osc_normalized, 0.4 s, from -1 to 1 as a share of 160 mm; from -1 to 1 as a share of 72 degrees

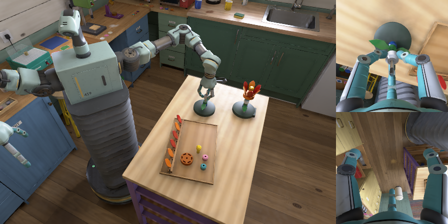R 377 -351 347, 0 0 -100, 0 100 0, 142, tips 0 -82 147, 71 41 147, -71 41 147. L 250 599 120, -1 1 -100, 100 2 -1, 23, tips 0 21 146, 17 -10 147, -16 -10 146. Base. Camera 995 -51 991, -61 32 -73, 46 89 0

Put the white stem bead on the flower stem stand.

[0.000, 0.000, 0.000, 0.000, 0.000, 0.000, -1.00, 0.000, 0.000, 0.000, 0.000, 0.000, 0.000, 0.000, 0.000, 0.000, 0.000, 0.004, -0.088, 0.000, 0.000, 0.000, 0.88, 0.000, 0.000, 0.000, 0.000, 0.000, 0.000, 0.000, 0.000, 0.000, 0.000, 0.000, 0.000]
